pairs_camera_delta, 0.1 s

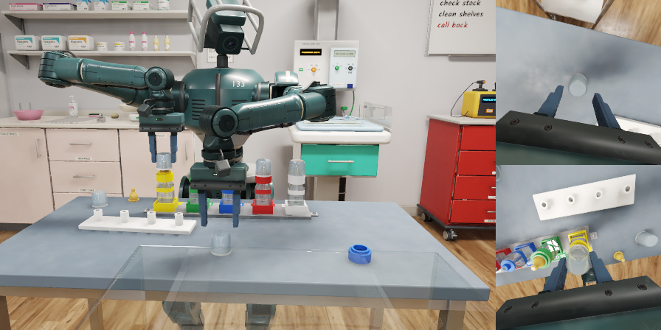R -227 -19 976, 0 98 22, -100 -1 5, 42. L -59 117 761, 0 97 23, -100 -2 7, 56. Base. Camera 354, 1 -98 -22

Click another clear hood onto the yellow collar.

R: position x=+0 y=+2 z=+0 rotation rx=+0.0 ry=-0.1 rz=+0.0 grip=-10 | L: position x=+0 y=+1 z=+0 rotation rx=+0.0 ry=+0.0 rz=+0.1
